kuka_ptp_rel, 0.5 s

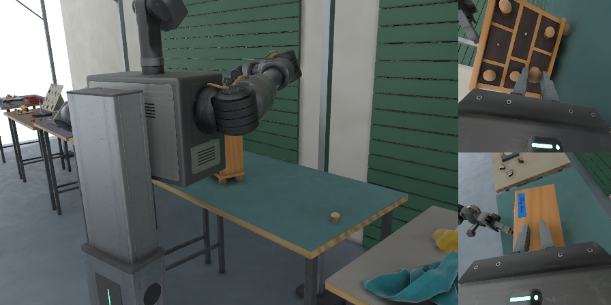R joints 103 -6 -104 71 -30 6 -72, 609 226 281, 26 72 -65, 94 -34 0, 20. L joints 39 74 -84 100 22 31 160, 504 348 107, 59 -80 -11, -17 2 -99, 25. Torso joints 782. Base. Camera -677 -787 574, 77 57 -27, 59 -81 -3

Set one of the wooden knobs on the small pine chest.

R: PTP_REL {A1 -2.28, A2 -0.42, A3 -1.12, A4 0.18, A5 1.37, A6 -2.51, A7 -0.96}
L: PTP_REL {A1 -12.37, A2 -9.87, A3 -0.51, A4 21.75, A5 23.18, A6 -32.81, A7 -5.52}
L: GRIP(0.0)
SET_torso({t1 2.7})
